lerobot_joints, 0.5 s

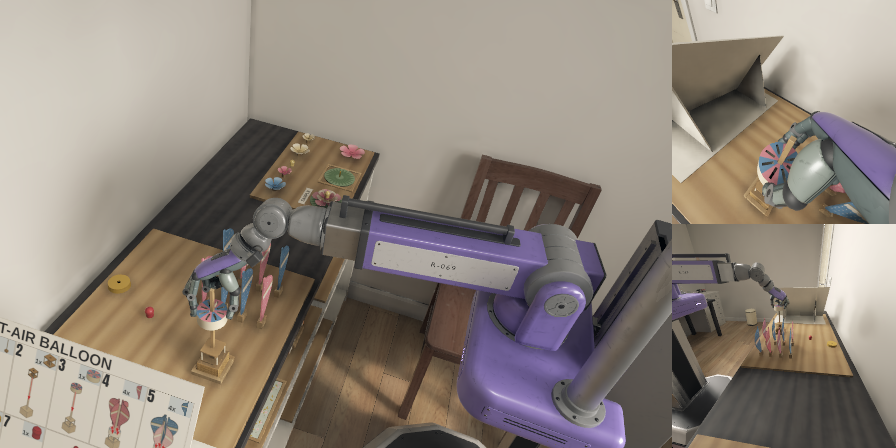R joints -10 89 46 23 -57 -3, 643 200 198, -15 34 -93, 97 23 -7, 53, tips 15 12 122, 24 79 123, 6 80 123, -8 28 65, -17 31 57. Torso joints 700. Base. Camera 279 830 1026, 17 -76 -63, -94 -32 13
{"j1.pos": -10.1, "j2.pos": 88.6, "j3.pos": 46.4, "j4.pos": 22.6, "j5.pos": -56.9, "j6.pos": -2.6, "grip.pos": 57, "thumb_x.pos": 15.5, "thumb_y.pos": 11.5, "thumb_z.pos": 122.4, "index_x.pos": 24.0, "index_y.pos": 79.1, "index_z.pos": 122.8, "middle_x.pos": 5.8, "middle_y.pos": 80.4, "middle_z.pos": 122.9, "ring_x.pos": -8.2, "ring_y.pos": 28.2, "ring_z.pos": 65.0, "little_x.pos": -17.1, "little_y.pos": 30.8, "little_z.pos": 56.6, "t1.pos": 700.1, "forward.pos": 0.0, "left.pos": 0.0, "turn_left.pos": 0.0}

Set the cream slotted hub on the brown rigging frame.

{"j1.pos": -10.1, "j2.pos": 80.4, "j3.pos": 53.5, "j4.pos": 24.9, "j5.pos": -49.3, "j6.pos": -6.6, "grip.pos": 41, "thumb_x.pos": 15.7, "thumb_y.pos": 26.5, "thumb_z.pos": 119.9, "index_x.pos": 23.0, "index_y.pos": 68.7, "index_z.pos": 121.9, "middle_x.pos": 5.8, "middle_y.pos": 70.9, "middle_z.pos": 120.8, "ring_x.pos": -8.3, "ring_y.pos": 28.2, "ring_z.pos": 63.7, "little_x.pos": -16.7, "little_y.pos": 31.0, "little_z.pos": 57.4, "t1.pos": 700.1, "forward.pos": 0.0, "left.pos": 0.2, "turn_left.pos": 0.0}
